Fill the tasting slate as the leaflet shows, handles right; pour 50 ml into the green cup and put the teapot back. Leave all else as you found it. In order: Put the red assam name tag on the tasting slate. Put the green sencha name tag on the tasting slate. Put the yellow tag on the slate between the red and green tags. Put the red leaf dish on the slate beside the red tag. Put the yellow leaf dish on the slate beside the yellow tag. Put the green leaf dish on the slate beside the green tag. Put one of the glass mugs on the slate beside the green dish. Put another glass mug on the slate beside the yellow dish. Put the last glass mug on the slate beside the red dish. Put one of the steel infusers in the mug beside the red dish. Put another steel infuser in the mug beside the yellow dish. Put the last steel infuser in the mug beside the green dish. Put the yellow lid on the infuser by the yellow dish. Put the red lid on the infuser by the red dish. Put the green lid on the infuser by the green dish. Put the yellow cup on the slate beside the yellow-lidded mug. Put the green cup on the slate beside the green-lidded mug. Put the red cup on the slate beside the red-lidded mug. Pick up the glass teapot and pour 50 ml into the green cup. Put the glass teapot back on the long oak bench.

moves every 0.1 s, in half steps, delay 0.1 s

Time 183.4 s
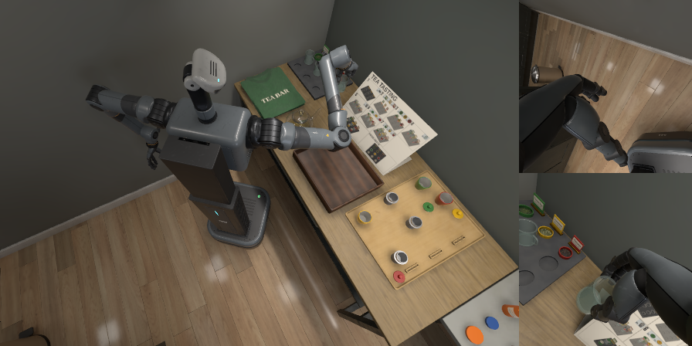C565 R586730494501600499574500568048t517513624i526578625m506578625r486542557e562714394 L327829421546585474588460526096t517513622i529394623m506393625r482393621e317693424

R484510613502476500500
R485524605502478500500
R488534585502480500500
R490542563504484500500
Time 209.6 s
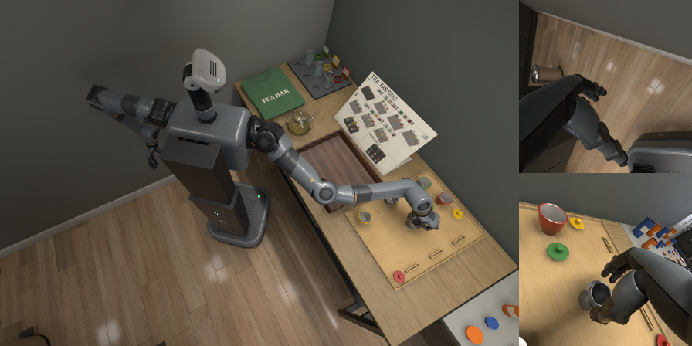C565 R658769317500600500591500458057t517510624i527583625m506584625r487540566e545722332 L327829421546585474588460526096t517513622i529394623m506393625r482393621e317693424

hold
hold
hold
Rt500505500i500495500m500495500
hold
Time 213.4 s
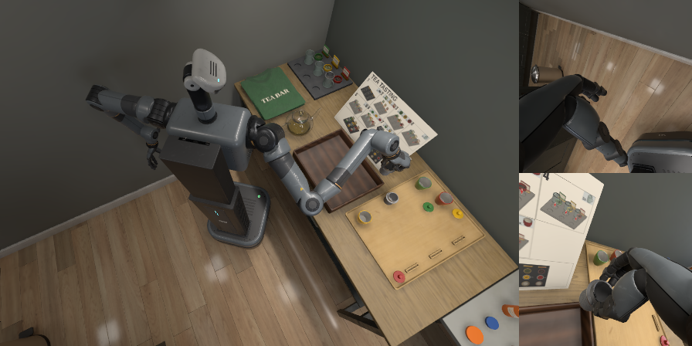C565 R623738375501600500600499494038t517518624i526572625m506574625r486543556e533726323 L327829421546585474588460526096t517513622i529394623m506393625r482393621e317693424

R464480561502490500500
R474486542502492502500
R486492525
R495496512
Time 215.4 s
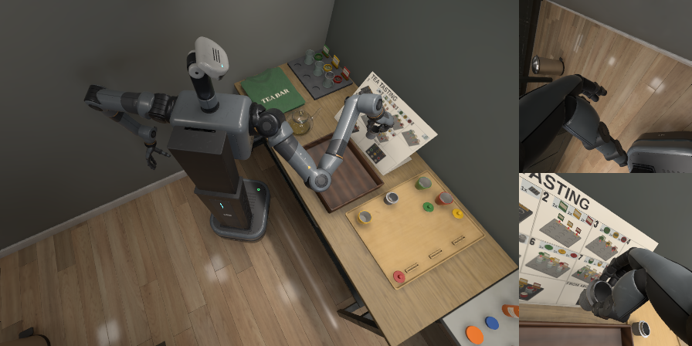C565 R615734414500600500599500511038t517518624i526572625m506574625r486543556e541726345 L325829421548585478585460534096t517513622i529394623m506393625r482393621e315693424

hold
L500500500
R496500511500498500500 L500500502
R488500524500496500500
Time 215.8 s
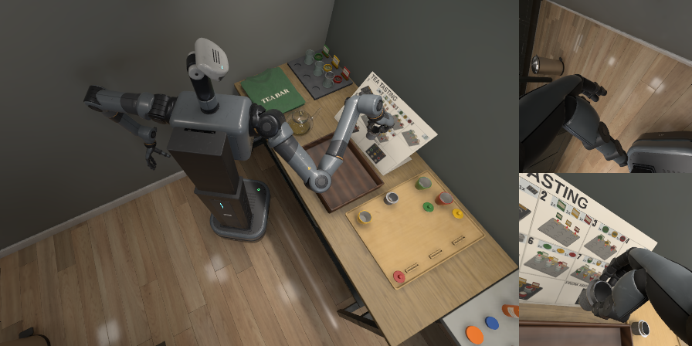C565 R615734415500600500599500511038t517518624i526572625m506574625r486543556e541726345 L325829421548585478585460534096t517513622i529394623m506393625r482393621e315693424

R476500544500492500500
R464502565500488500500
R456502584500484500500
R451502593500482500500e531490530
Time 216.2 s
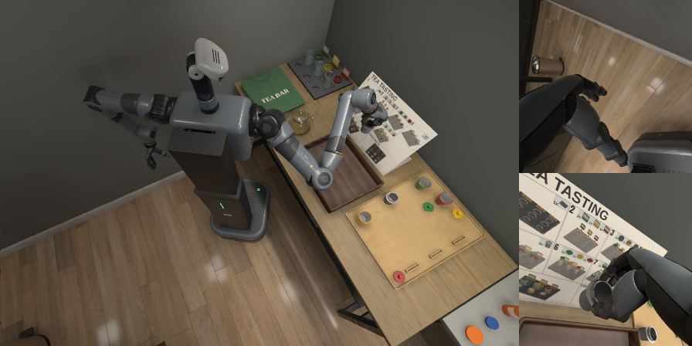C565 R608734428500600500598500519038t517518624i526572625m506574625r486543556e545726349 L325829421548585478585460534096t517513622i529394623m506393625r482393621e315693424

R448500598500480500500e534486535
R448502598500480500500e537486543
R450502599500480500500e538486550
R450502599500480502500e537484553
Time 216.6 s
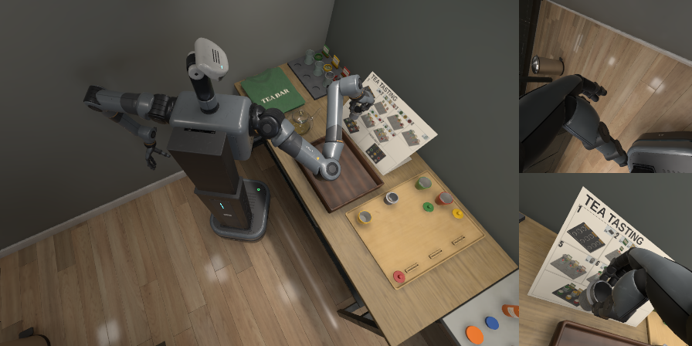C565 R596735449501600499594500534038t517518624i526572625m506574625r486543556e553723358 L325829421548585478585460534096t517513622i529394623m506393625r482393621e315693424

R451502601502480502500e536480557
R455502604502480500500
R459502604502480500500
R463502605502480500500
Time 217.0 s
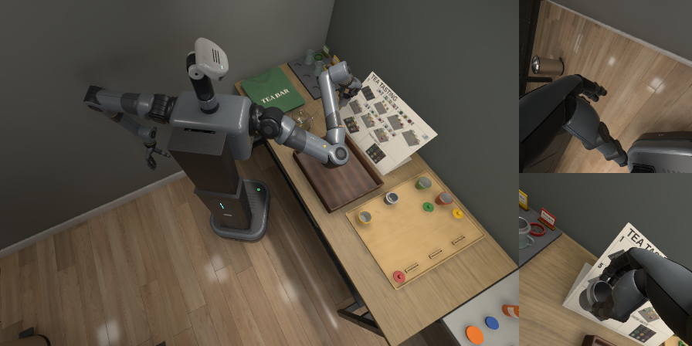C565 R586735470501600499588500547038t517518624i526572625m506574625r486543556e561717372 L325829421548585478585460534096t517513622i529394623m506393625r482393621e315693424

R464502607502480500500
R466502608502480500500
R468502610502480500500
R470502610502480500500
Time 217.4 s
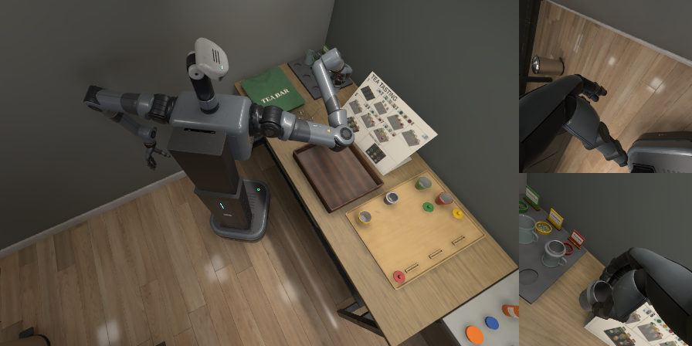C565 R579735493501600498581500559038t517518624i526572625m506574625r486543556e566711390 L325829421548585478585460534096t517513622i529394623m506393625r482393621e315693424

R474502611502478500500
R476504611502478500500
R480504612502480500500
R482502613502480500500
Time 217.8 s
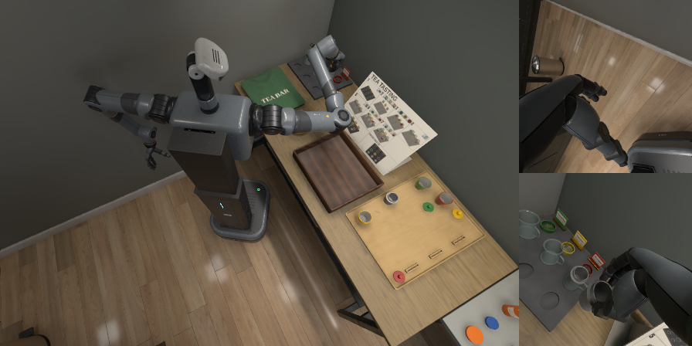C565 R574736516501600498571500570038t517518624i526572625m506574625r486543556e564712411 L325829421548585478585460534096t517513622i529394623m506393625r482393621e315693424

R482502613502480500500
R480504612502478500500
R480506610502480500500
R483508603502482498500
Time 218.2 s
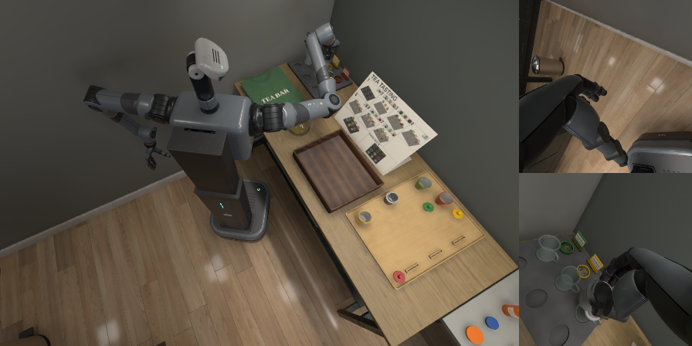C565 R571736540501600498560501580038t517518624i526572625m506574625r486543556e555711433 L325829421548585478585460534096t517513622i529394623m506393625r482393621e315693424

R485518581502484498500
R490532555502490498500
R495542530502494500500
R498542512
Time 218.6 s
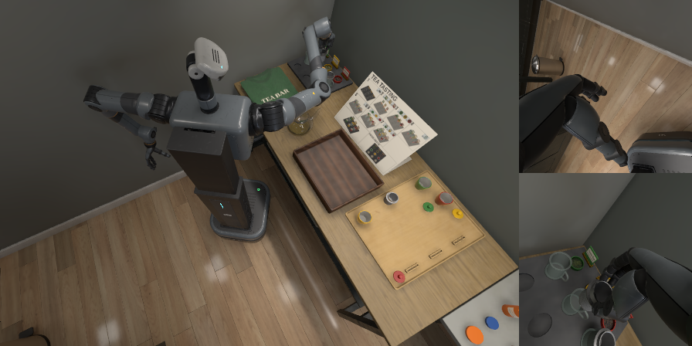C565 R569742553502600498554501584038t517518624i526572625m506574625r486543556e546711444 L325829421548585478585460534096t517513622i529394623m506393625r482393621e315693424

R498532502
hold
hold
hold
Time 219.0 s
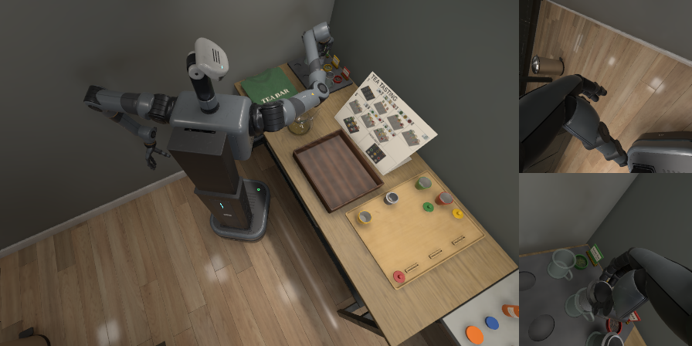C565 R569746553501600499554500584038t517518624i526572625m506574625r486543556e546712443 L325829421548585478585460534096t517513622i529394623m506393625r482393621e315693424

R500510502503500496500
R500518502
R498520502
R500514502500500498500
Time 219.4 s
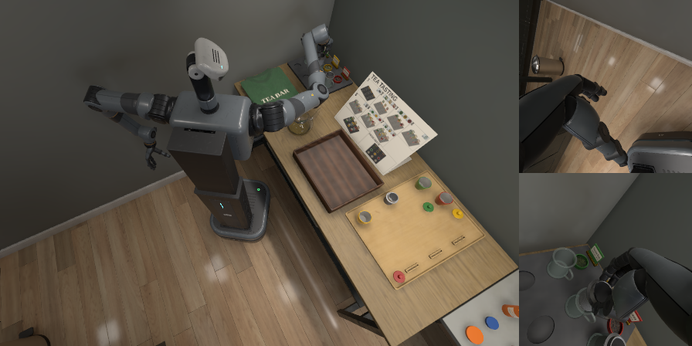C565 R569749554503600500554498584038t517518624i526572625m506574625r486543556e546714443 L325829421548585478585460534096t517513622i529394623m506393625r482393621e315693424

R500508500
R500502498500500500500
hold
R500500500
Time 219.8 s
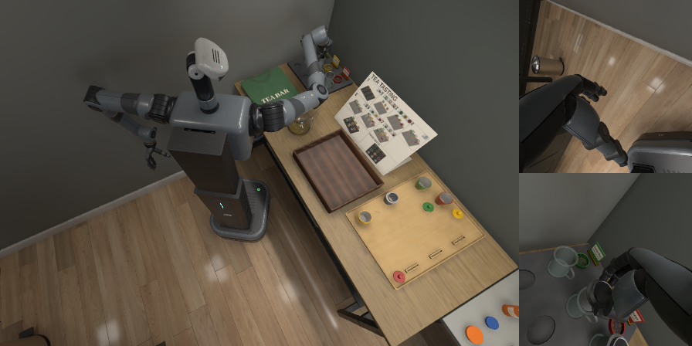C565 R569750554504600500554498584038t517518624i526572625m506574625r486543556e546714443 L325829421548585478585460534096t517513622i529394623m506393625r482393621e315693424

R500502500
R500510500m500488496
R500522500e500502498
R500532500
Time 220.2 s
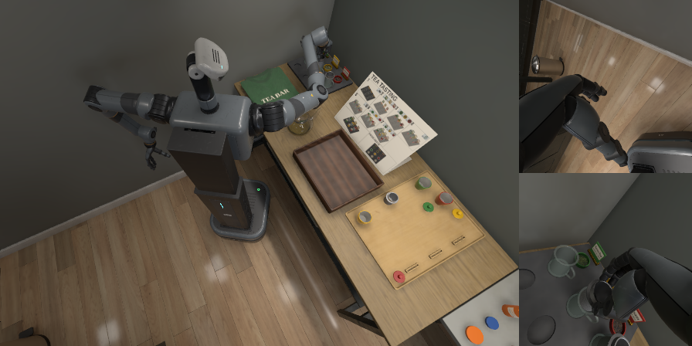C565 R569752554504600500553498584038t517518624i526572625m506574625r486543556e545715443 L325829421548585478585460534096t517513622i529394623m506393625r482393621e315693424

R500536500
R498534500
R500522500
R500512498
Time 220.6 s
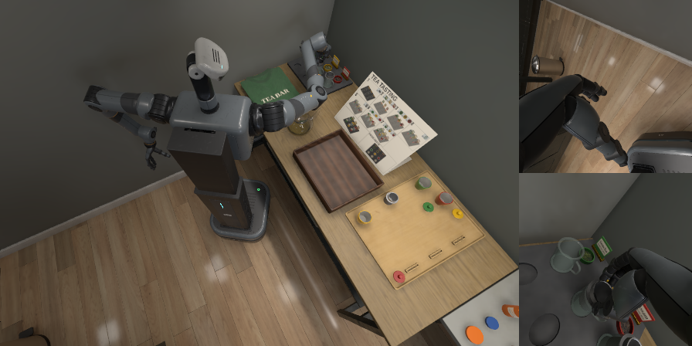C565 R569759554504600500554498584038t517518624i526572625m506574625r486543556e544717443 L325829421548585478585460534096t517513622i529394623m506393625r482393621e315693424

hold
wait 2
Rt500508499i500497499m500494498
Rt501500500i500499500m500499500
Rt500499500i500501500m500501500
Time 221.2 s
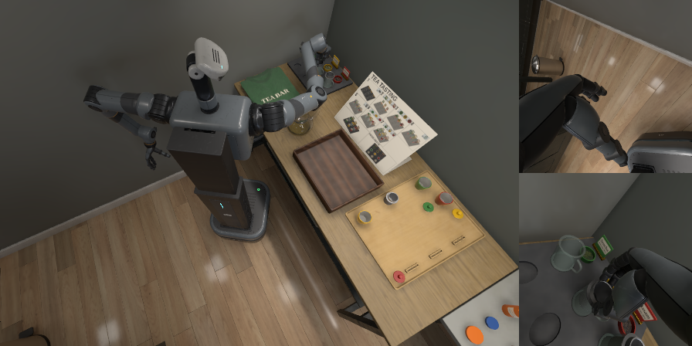C565 R569760554504600500554498584039t517518624i526572625m506574625r486543556e545717442 L325829421548585478585460534096t517513622i529394623m506393625r482393621e315693424

Rt500499500i500502500m500502500
Rt500498500i500502500m500503500
R500496500t500497500i500503500m500504500
R500482500t500493500i501509500m500508500r500499504
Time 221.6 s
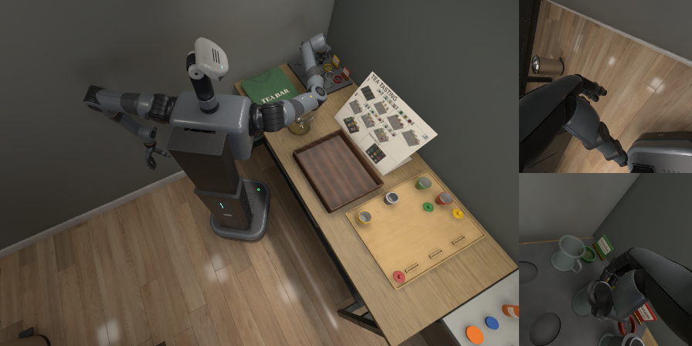C565 R569759554504600500554498584043t517515624i526574625m506577625r486543556e545717442 L325829421548585478585460534096t517513622i529394623m506393625r482393621e315693424

R500464500t500495500i501509500m500507499r500499505
R501440496m500504499r500499505
R504422491500502500500r500499505
R506416479500504500500r500499505
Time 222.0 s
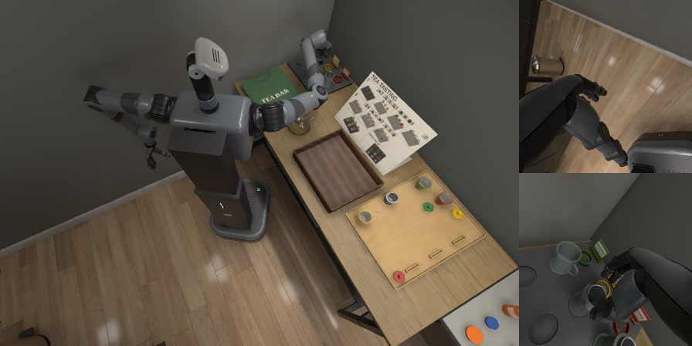C565 R569750553504600500554498584057t517510624i527583625m506584625r487541562e547714442 L325829421548585478585460534096t517513622i529394623m506393625r482393621e315693424

R508420465500508500500r500499504
R512432443498512500500e538482458
R516446424498514502500e547484441
R521468406500518502500
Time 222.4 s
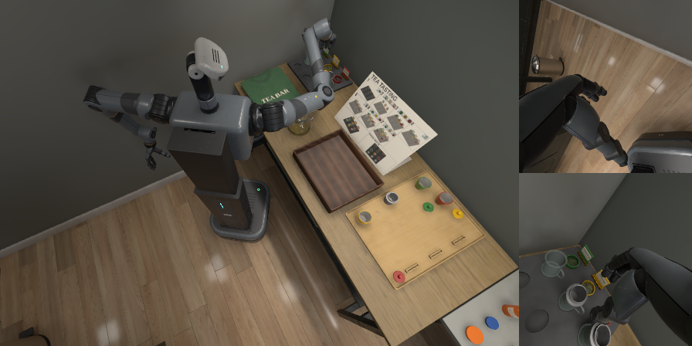C565 R571734544504600500559498580057t517510624i527583625m506584624r487540566e555710433 L325829421548585478585460534096t517513622i529394623m506393625r482393621e315693424

R523486394500520502500
R524500391498522502500
R524510391498522502500
R524514391498520502500
